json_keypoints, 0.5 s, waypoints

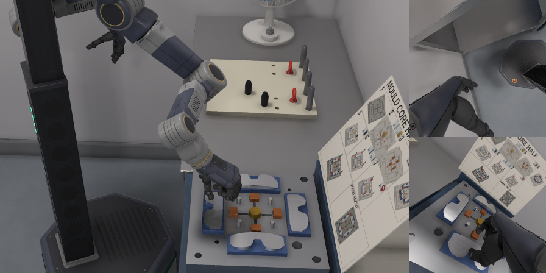R 199 -606 100, -3 1 -100, 90 -43 -3, 22, tips 15 21 124, 15 73 125, 6 44 71, -10 40 62, -22 40 56. L 116 257 63, -67 14 -73, -75 -9 66, 96, tips 15 12 123, 21 -106 124, 4 -106 125, -13 -107 122, -28 -104 102. Base. Camera -244 -1524 1087, 31 72 -62, 92 -39 1
{"right": {"points": [202.6, -607.7, 220.0, 179.5, -597.4, 100.8, 217.8, -615.5, 99.4], "thumb": [15.3, 21.1, 124.1], "index": [15.0, 73.0, 125.0], "middle": [6.3, 44.0, 70.7], "ring": [-9.7, 39.7, 62.2], "little": [-21.9, 40.0, 56.3]}, "left": {"points": [195.7, 240.1, 151.1, 72.5, 251.3, 101.4, 159.0, 262.0, 24.9], "thumb": [15.1, 12.0, 123.1], "index": [21.1, -105.7, 124.2], "middle": [4.0, -106.2, 125.3], "ring": [-12.5, -106.9, 121.5], "little": [-28.1, -104.4, 102.2]}, "base": [0.0, 0.0, 0.000]}

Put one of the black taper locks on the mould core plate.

{"right": {"points": [290.0, -571.9, 240.9, 267.4, -560.1, 121.8, 303.9, -580.7, 120.2], "thumb": [15.4, 20.5, 124.1], "index": [14.9, 72.6, 124.9], "middle": [6.3, 43.8, 74.6], "ring": [-9.7, 40.6, 66.1], "little": [-20.9, 38.9, 59.4]}, "left": {"points": [196.3, 240.6, 151.1, 73.1, 251.7, 101.3, 159.7, 262.4, 24.8]}, "base": [0.1, 0.0, 0.000]}
